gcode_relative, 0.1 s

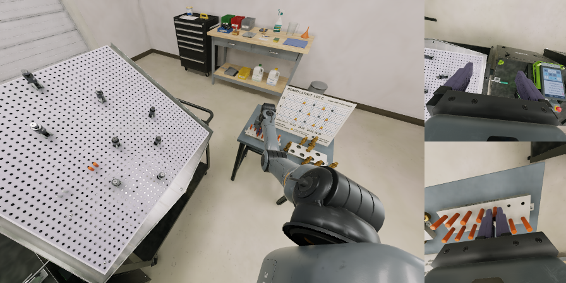R 250 -800 858, 0 0 -100, 100 1 0, 10. L 384 261 1338, 0 0 -100, 0 100 0, 94. Base. Head -60 52. Camera 198 -64 1611, 31 -53 -79, -86 -51 0

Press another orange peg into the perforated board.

T1 G91 G1 X3.3 Y2.5 Z4.6 A0.3 B-0.4 C0.0 S0.4
